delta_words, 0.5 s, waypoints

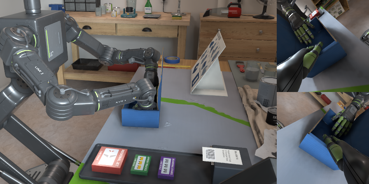R 19 582 1061, 0 100 0, 9 0 100, 30, tips 55 104 75, 27 143 97, 4 153 102, -17 142 101, -40 121 88. L 44 582 1312, 0 100 0, 10 0 99, 28, tips 56 -104 74, 26 -140 101, 5 -154 102, -18 -144 98, -40 -123 85. Base. Camera 1324, 0 38 92, 100 0 0

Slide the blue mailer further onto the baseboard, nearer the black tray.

R down 5 near 4 tipaway 0 open 1t500500500i499500500m500500500r500503496l499502497 L right 1 down 3 away 1 tipaway 0 close 1t496499501i501497497r500500500l500501501 B515491502
